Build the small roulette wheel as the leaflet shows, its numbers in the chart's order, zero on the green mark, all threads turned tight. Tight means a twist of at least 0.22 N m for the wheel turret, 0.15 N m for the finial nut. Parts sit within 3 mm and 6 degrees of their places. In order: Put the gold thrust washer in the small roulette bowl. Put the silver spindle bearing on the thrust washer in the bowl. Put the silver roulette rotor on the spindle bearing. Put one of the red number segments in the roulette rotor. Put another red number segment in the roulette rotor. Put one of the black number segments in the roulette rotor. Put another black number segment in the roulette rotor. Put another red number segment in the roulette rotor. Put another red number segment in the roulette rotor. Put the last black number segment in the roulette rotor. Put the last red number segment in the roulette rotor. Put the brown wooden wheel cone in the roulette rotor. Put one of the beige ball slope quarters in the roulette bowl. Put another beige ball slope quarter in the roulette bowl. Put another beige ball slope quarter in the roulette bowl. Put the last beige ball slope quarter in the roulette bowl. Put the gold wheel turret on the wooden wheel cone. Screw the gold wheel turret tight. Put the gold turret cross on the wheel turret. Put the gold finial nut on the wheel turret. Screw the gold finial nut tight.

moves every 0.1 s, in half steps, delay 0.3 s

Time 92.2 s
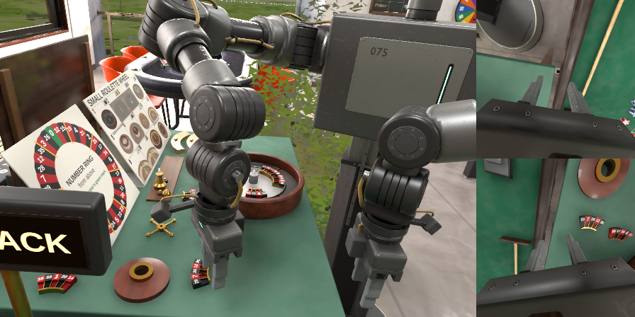C526 R497613358500600500459500591041e473516407 L563616356500600500493500400049e612521333

B500500436
R498500501 B500500432
B500500426
B500500423
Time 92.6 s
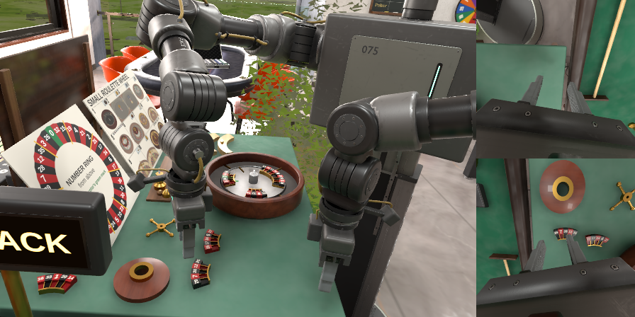C526 R481613378500600500474500597041e466516427 L545616365500600500477500403049e594521334

B500500419
R501500502 B500500416
L500500503 B500500415
B500500414
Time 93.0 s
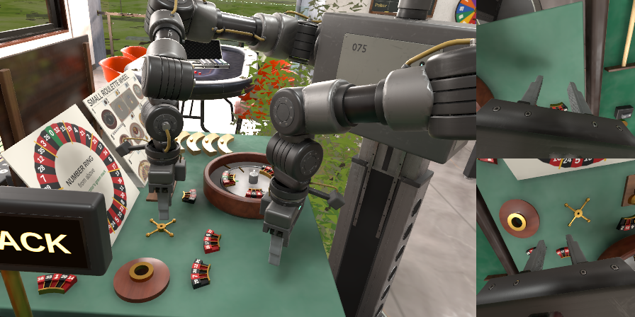C526 R467613403500600500493500600041e462516458 L528616378500600500459500409049e568521339

B500500416
B500500416
B500500418
B500500422
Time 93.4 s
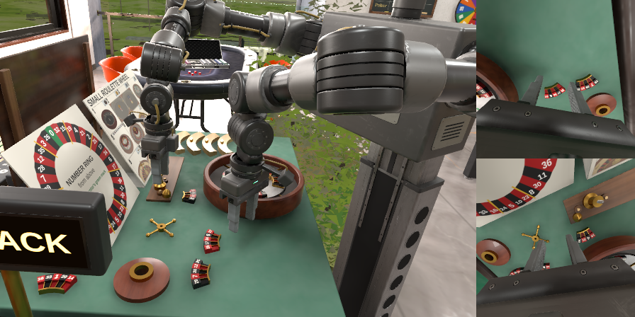C526 R457613444500600500521500598041e466516494 L508616403500600500435500424049e539521353

B500500425
B500500431
B500500436
L500498497 B500500443
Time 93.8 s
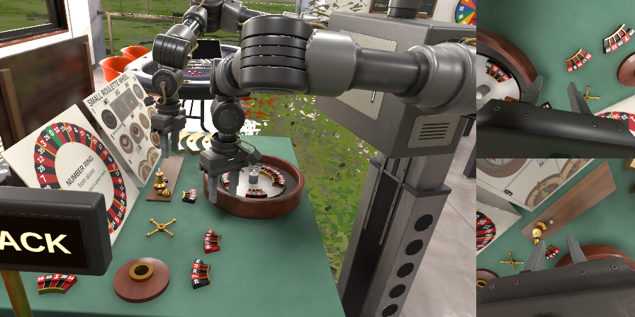C526 R457613476500600500541500591041e478516526 L499616425500600500421500439049e515521372

R500498497 B500500448
L500500497 B500500457
B500500464
B500500472
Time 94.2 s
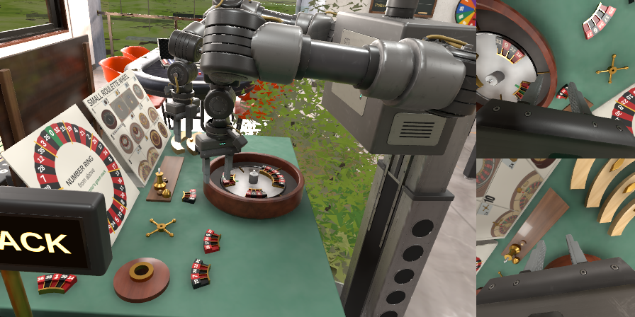C526 R463613504500600500558500582041e493516550 L494616446500600500410500455049e500521391

R500500497 B500500480
L500500497 B500500489
R499500496
hold
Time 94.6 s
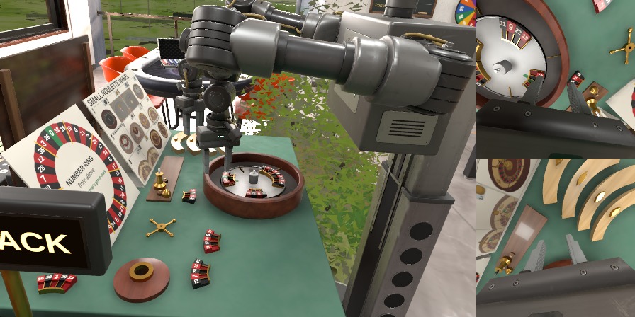C526 R469613521500600500567500574041e504516561 L493616459500600500406500466049e493521403

hold
hold
hold
R503500505500506500500 L501500492500502500500
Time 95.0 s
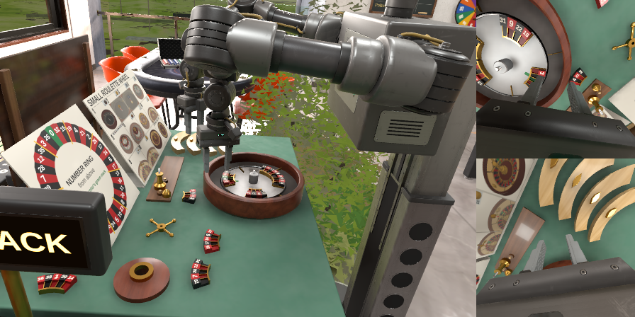C526 R470613522500600500568500574041e506516563 L493616460500600500405500467049e492521405

R506500508500514500500 L500500480500504500500
R512500516500528500500 L501502460500508500500
R516500526500542500500 L499502444500512500500
R524500537500558500500 L501504418500516500500
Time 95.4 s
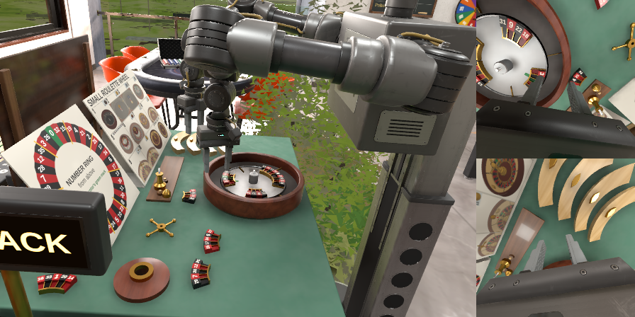C526 R470613522500600500570500572041e506516563 L493616459500600500405500468049e492521405

R529498543500572500500 L501506401500520500500
R534500554500588500500 L501510381500524500500e510494387
R537500559500598500500 L501512371499526498500e518494384
R541500564500604500500 L501514374499524498500e524498382
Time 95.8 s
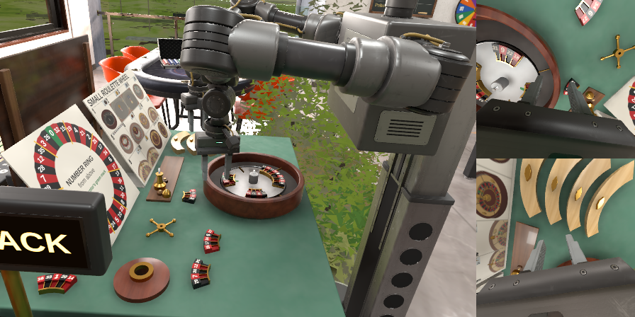C526 R473613528500600500589500546041e508517569 L493617447500600500403500477049e492521395

R542498566500606500500 L503516387500522500500e528506399
R540500567500606500500 L502520410500518500500
R540500567500606500500e547494552 L502524430500514500500
R539500565500606500500e549490551 L500528458500508500500
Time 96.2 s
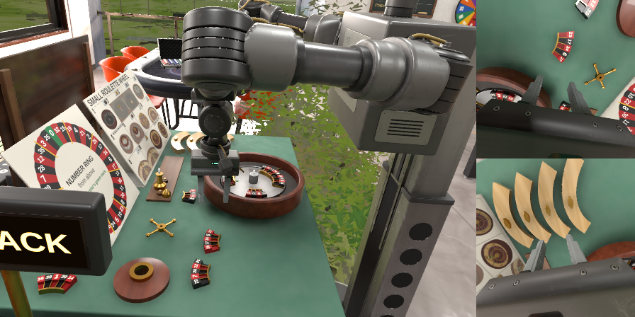C526 R481613540500600500598500482041e515520581 L493619422500600500400500493049e495520372

R540500563500604500500e550496550 L501532477498504501500
R537502559499596498500e550506546 L499526491
R533502553499584498500 L499518498
R526500543500568500500 L500508500500500500500
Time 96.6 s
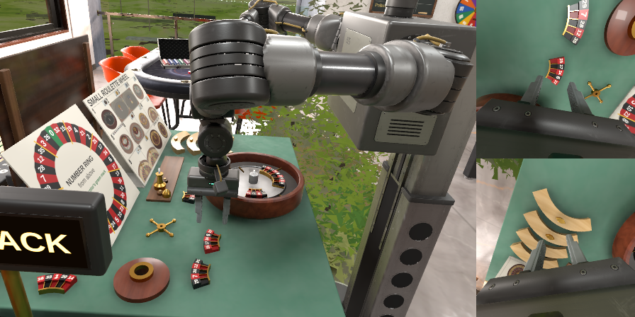C526 R489613553499600500562500421041e525520593 L493624410500600501400500502049e499523358

R520498532502554499500
R515498521502538499500
R509500513500524500500 L500500500
R503500508
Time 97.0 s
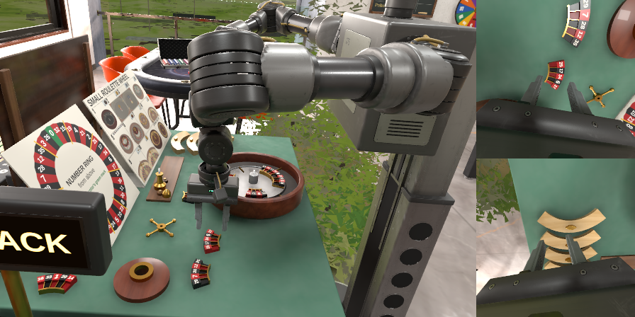C526 R495613562500600499512499401041e535521601 L493627410500600500400500502049e499526358

hold
hold
hold
L500506500
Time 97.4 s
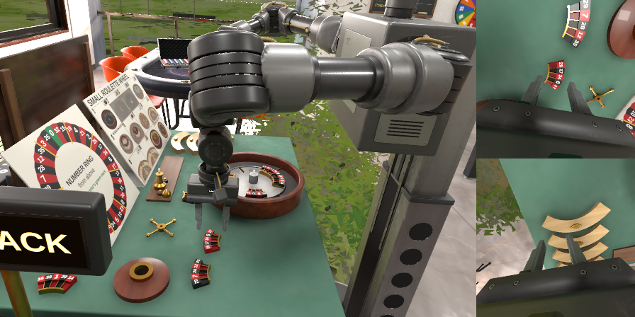C526 R496613565500600499497499400041e538522603 L493628409500600500400500502049e499526358

L500512500
L501526502
L501536502
L500538500
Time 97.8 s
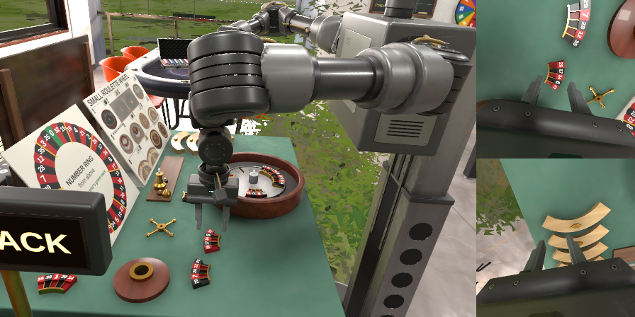C526 R496613565500600500497500400041e538522603 L493628409500600500400500502049e499526358

L500534500
L500524500
L500516500
L500508500
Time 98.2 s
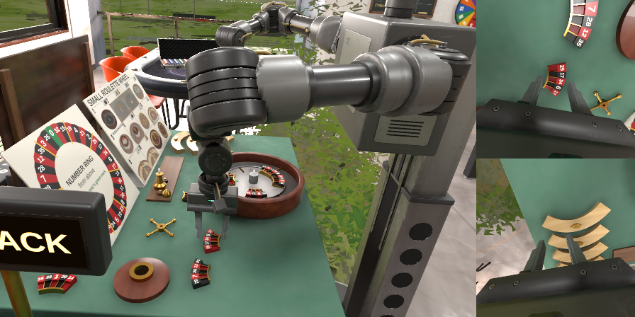C526 R496613565500600500498500400041e538522603 L493635410500600500400500502049e498531359

hold
hold
hold
L500500500500500500460
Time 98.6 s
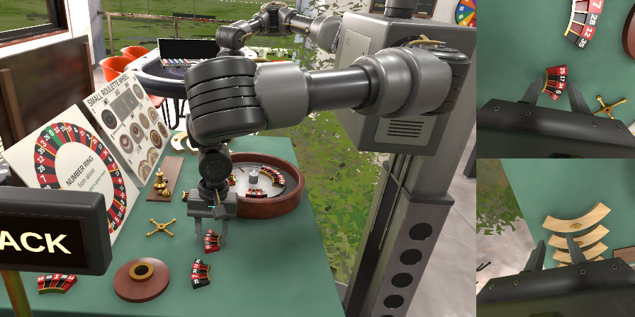C526 R496613565500600499498499400041e538522603 L493638410500600500400500502049e498534360

L500500500500500500460
L500500500500500500460
L502500499500500500463
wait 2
L500496500
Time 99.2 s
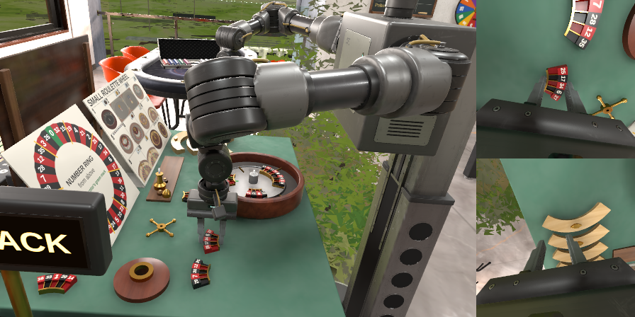C526 R496613565500600500498499400041e538522603 L493638410500600500400500502036e498534360

L501488502
L501474504
Re501500502 L503460508500504500500e498464504
L506444518499510498500
L512432533499518498500
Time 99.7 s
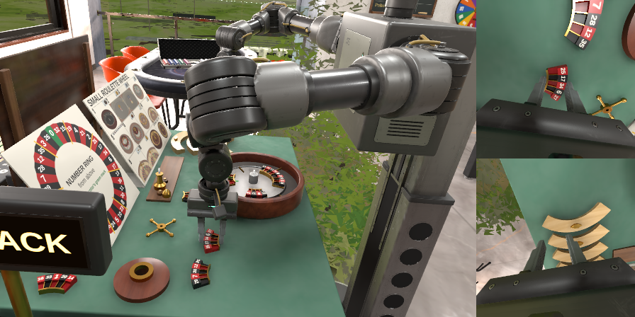C526 R496613565500600500498500400041e538522603 L493638410500600500400500502036e498534359

L519428558500530500500
L526436582500544500500
L533448604500556500500
L537464614499562498500e478468617
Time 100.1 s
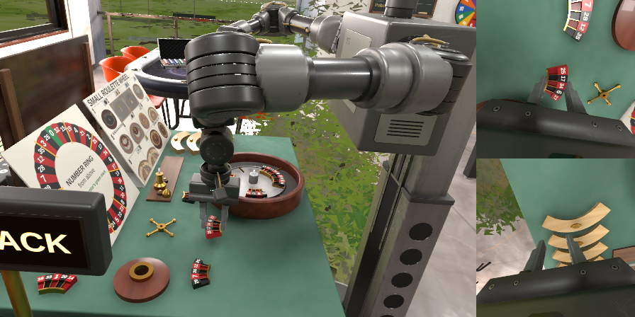C526 R496613565500600500498500400041e538522603 L494627413500600500400500509036e497525362

L539478620500564500500e483478628
L540490621500566500500e490488630
L541496623502566499500e498498632
R502500499 L541500623502566499500e507502630
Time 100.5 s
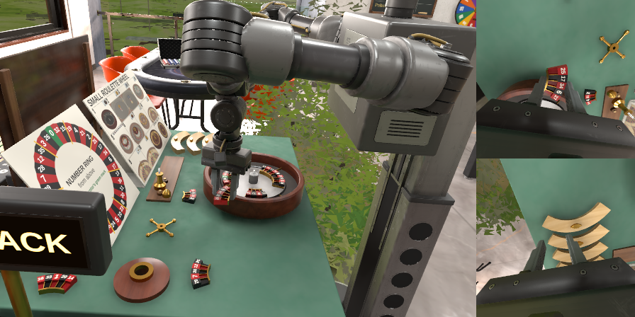C526 R496613565500600500498500400041e538522603 L500616432500600500409500542036e493518380

L538502623502566499500e516504629
L540504621500566500500e523502626
L538504615501562502500
L534506603501554502500
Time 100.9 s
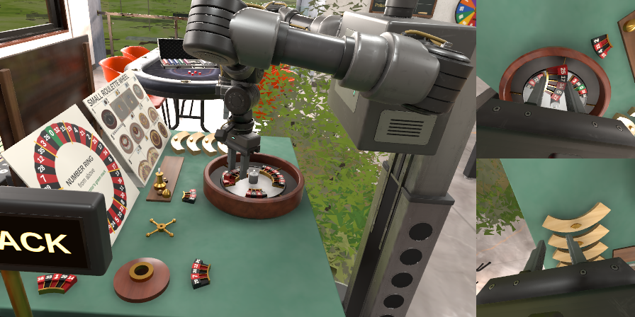C526 R496613565500600500498500400041e538522603 L508615456500600500437500578036e493516406

L528508583502546499500
L522512565502536499500
L515518546502526499500
L510524527501516502500
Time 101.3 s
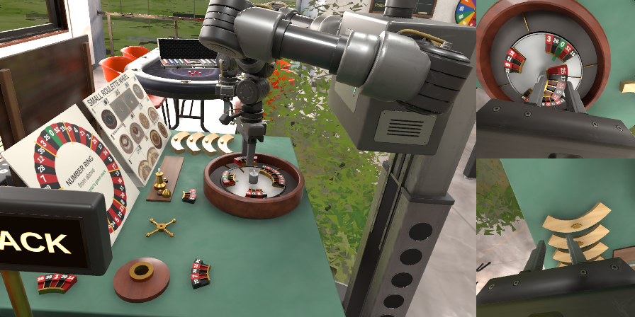C526 R496613565500600499498499400041e538522603 L515616476500600499471501596036e498517429

L504524512
L501520504
L497512500
hold
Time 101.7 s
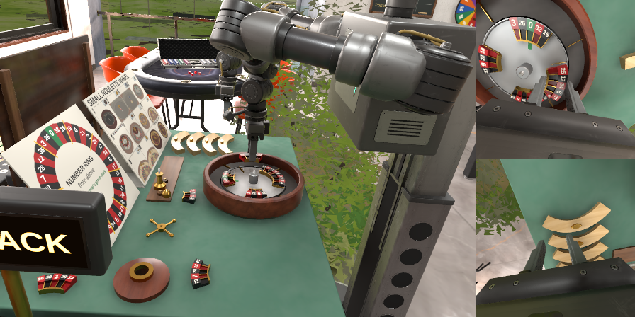C526 R496613565500600500498500400041e538522603 L519619489500600500495500600036e502520439

L502500499
hold
hold
L502508503
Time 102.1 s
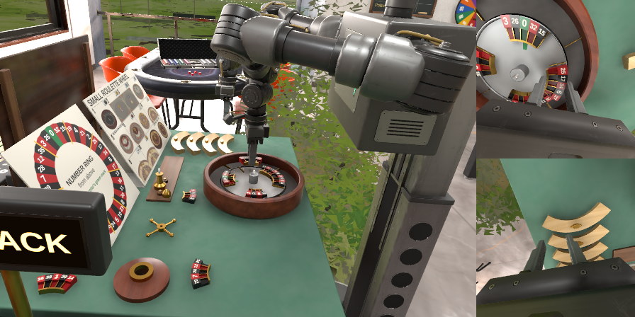C526 R496613565500600500498499400041e538522603 L519622490500600500495500600036e502522440

L505516507500502500500
L505522507
L503520505
L501516502e500528500
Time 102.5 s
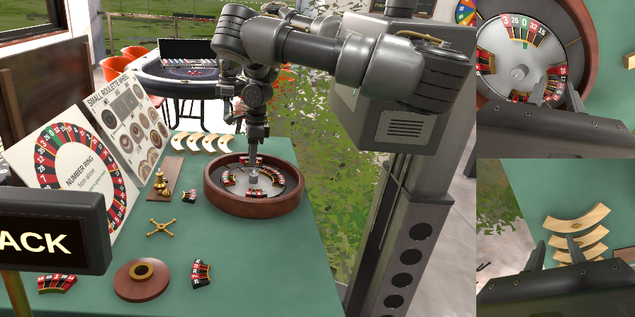C526 R496613565500600499498499400041e538522603 L519623490500600500495500600036e502522440

L502512499e497528495
L499508496
L499506496
L499508496
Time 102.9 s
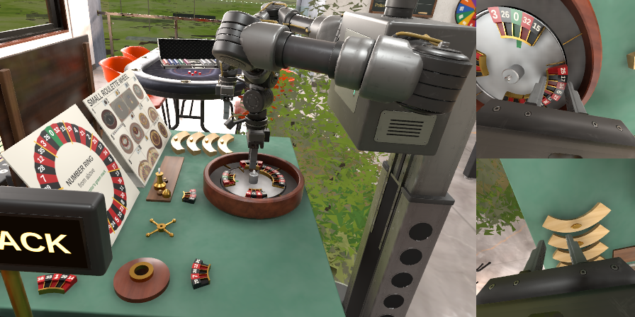C526 R496613565500600499498499400041e538522603 L520627491500600500496500600036e503526442

L502504499
L500504500
L501504502
hold
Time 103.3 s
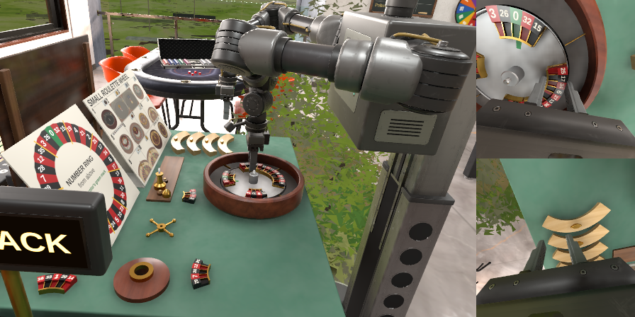C526 R496613565500600500498500400041e538522603 L520628490500600500496500600036e502529441

hold
hold
L500500500500500500513
hold
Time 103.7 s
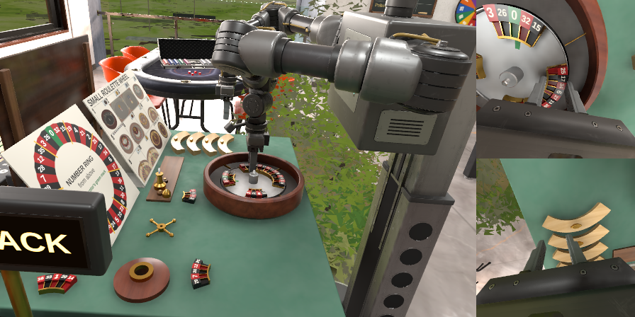C526 R496613565500600499498499400041e538522603 L520629490500600500496500600036e502529441

hold
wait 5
L502490499
L502482499
L499468498
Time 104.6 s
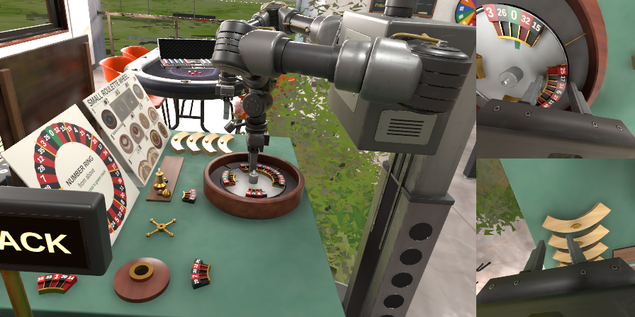C526 R496613565500600499498499400041e538522603 L520629491500600500496500600049e502529441

L495460493
L483460476497504502500
L469466456496506505500
L451472432495510506500
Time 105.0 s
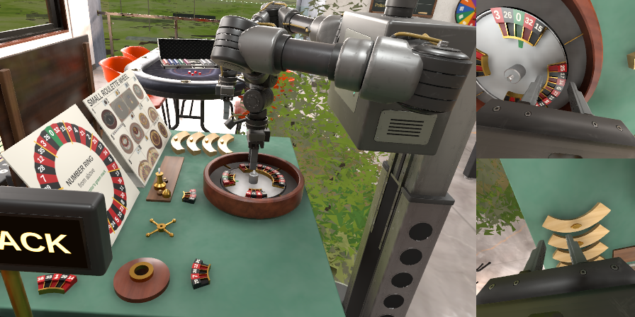C526 R496613565500600499498499400041e538522603 L520625490500600500496500600049e502527440

L438478414493514510500
L426486396491516511500
L421490389492518513500
L419492386492518513500e481470411
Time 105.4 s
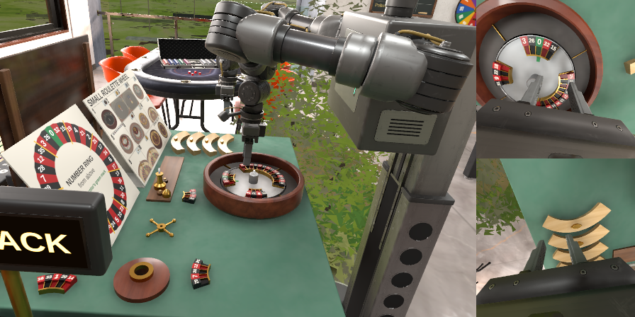C526 R497613565500600499498499400041e538522603 L515619483497600498500502600049e499520434

L419492386492518516500e486470412
L419494386492518516500e489474409
L419492386492518516500
L419494386493518515500
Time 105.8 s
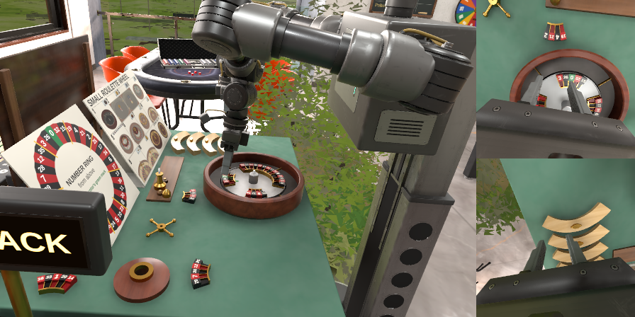C526 R496613565500600499498499400041e538522603 L499616462488599494512508599049e495514417

L417494387494518516500
L417494387494518516500
L417492387494518516500e512506383
L417492387494518516500e518518377
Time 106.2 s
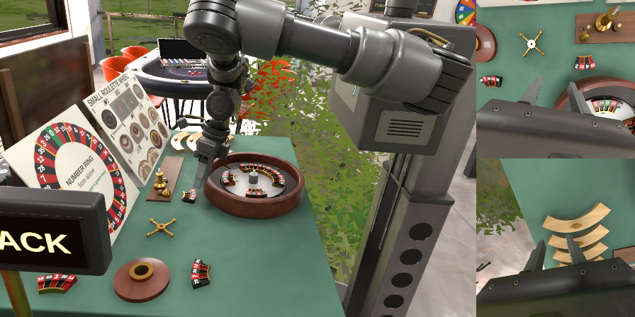C526 R496613565500600499498499400041e538522603 L481615437475597491524515596049e493510398

L418492389497518517500e525530374
L417492387497518517500e535528374
L418492389497518517500e542524384
L418492389497518517500e549528389
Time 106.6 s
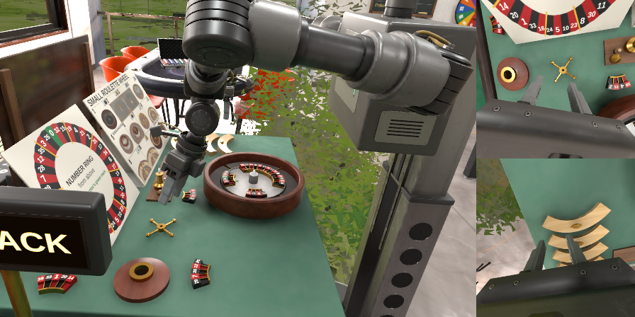C526 R496613565500600499498499400041e538522603 L467614417465593491533521592049e495511375

L421492392498518518500e552534397
L426492400499518516500e549532414
L433492410499516516500e544524431
L445494426499514513500e532516452
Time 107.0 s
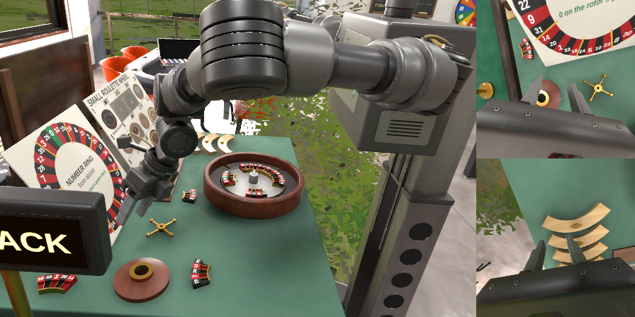C526 R496613565500600499498499400041e538522603 L448612392453588495542527587049e503517352

L458496444500510510500e524510468
L472502464500506507500e516508481
L482510478501504504500
L492514489
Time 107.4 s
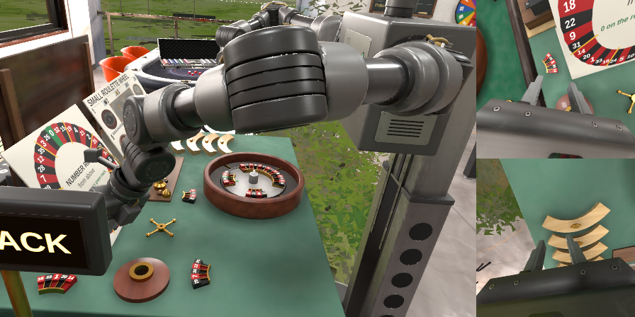C526 R496613565500600500498500400041e538522603 L436611375445584500548532582049e511522338

L498512497
L500508500
hold
R500500500
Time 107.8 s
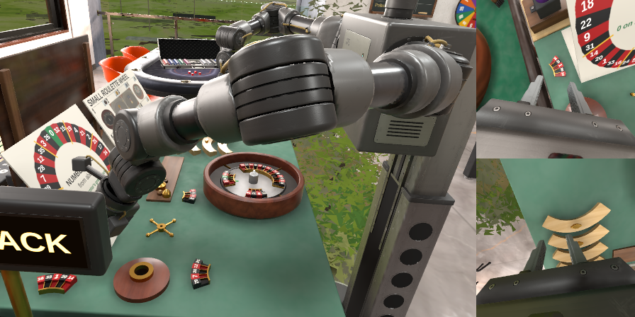C526 R496613565500600500498500400041e538522603 L433613371443582501549533581049e513524335

hold
hold
L500500500500500500460
L500500500500500500460
L500500500500500500460
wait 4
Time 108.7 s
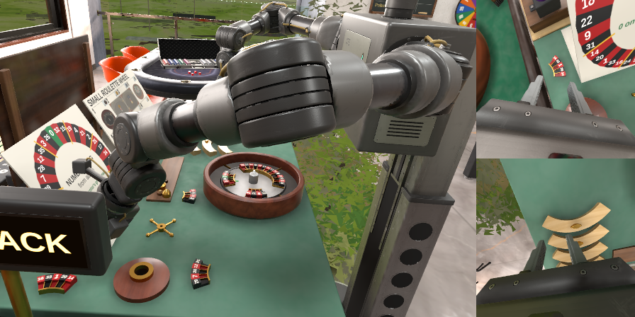C526 R496613565500600500498500400041e538522603 L432614371443582501549533581049e513524335

L501500502500500500460
hold
hold
hold
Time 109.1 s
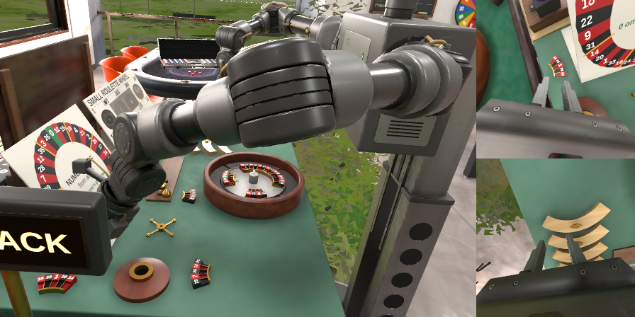C526 R496613565500600500498500400041e538522603 L432614371443582501549533581019e513524335

hold
L499502498
L493508497500502500500
L483518497500506500500
L473532497500508500500
